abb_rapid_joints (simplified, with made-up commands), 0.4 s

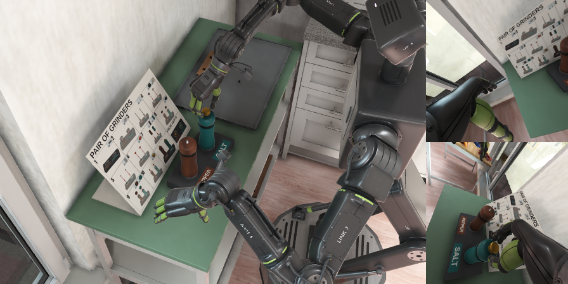R joints 101 32 -105 99 84 -45 22, 513 -27 996, 1 -2 -100, 64 77 -1, 32, tips 14 23 124, 24 70 126, 6 71 125, -10 41 65, -21 38 59. L joints 32 59 -9 114 56 -90 25, 475 369 1024, 0 0 -100, -100 0 0, 96, tips 15 12 123, 21 -106 124, 4 -106 125, -13 -107 122, -28 -104 102. Torso joints 437. Base. Camera 260 935 2085, 15 -60 -78, -97 -23 0
T_ROB_R: MoveAbsJ [101.3,31.5,-105.4,99.2,83.8,-44.7,22.2], v10, fine, tool0;
T_ROB_R: g_MoveTo 32.3;
T_ROB_R: Set_thumb [14.5,23.0,124.0];
T_ROB_R: Set_index [23.8,70.2,125.6];
T_ROB_R: Set_middle [5.8,70.5,124.7];
T_ROB_R: Set_ring [-9.7,40.7,64.7];
T_ROB_R: Set_little [-21.1,38.4,59.0];
T_ROB_L: MoveAbsJ [31.7,59.1,-8.7,113.6,56.2,-90.2,24.6], v10, fine, tool0;
T_ROB_L: g_MoveTo 96.0;
T_ROB_L: Set_thumb [15.0,12.0,123.1];
T_ROB_L: Set_index [21.1,-105.6,124.2];
T_ROB_L: Set_middle [4.0,-106.2,125.3];
T_ROB_L: Set_ring [-12.6,-106.9,121.5];
T_ROB_L: Set_little [-28.1,-104.4,102.2];
Set_torso [437.0];
Set_base [0.0,0.0,0.0];

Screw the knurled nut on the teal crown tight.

T_ROB_R: MoveAbsJ [93.5,29.1,-95.8,83.6,113.9,-55.1,-37.6], v200, fine, tool0;
T_ROB_R: g_MoveTo 32.5;
T_ROB_R: Set_thumb [14.6,23.2,124.0];
T_ROB_R: Set_index [23.8,69.7,125.6];
T_ROB_R: Set_middle [5.7,70.6,124.7];
T_ROB_R: Set_ring [-9.8,40.8,65.4];
T_ROB_R: Set_little [-20.9,38.5,59.1];
T_ROB_L: MoveAbsJ [31.7,59.1,-8.7,113.6,56.2,-90.1,24.6], v10, fine, tool0;
Set_base [0.0,-0.1,0.0];
